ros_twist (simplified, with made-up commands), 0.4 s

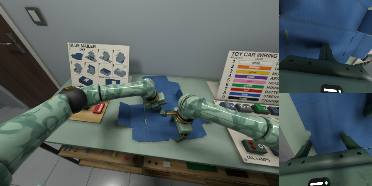R 423 -134 814, 3 3 -100, 98 19 4, 97. L 531 -59 816, 10 -43 -90, 17 -88 44, 0. Base. Head 8 46. Camera 166 12 1319, 69 10 -71, 14 -99 0

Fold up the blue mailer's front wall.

right_twist: {linear: {x: 0.009, y: 0.003, z: 0.018}, angular: {x: 0.01, y: -0.08, z: -0.01}}
right_gripper: {position: 0.092}
left_twist: {linear: {x: 0.000, y: 0.001, z: -0.002}, angular: {x: 0.00, y: 0.00, z: 0.00}}
left_gripper: {position: 0.005}
cmd_vel: {linear: {x: 0.000, y: 0.000}, angular: {z: 0.000}}
head: {pan: 0.00, tilt: 0.00}
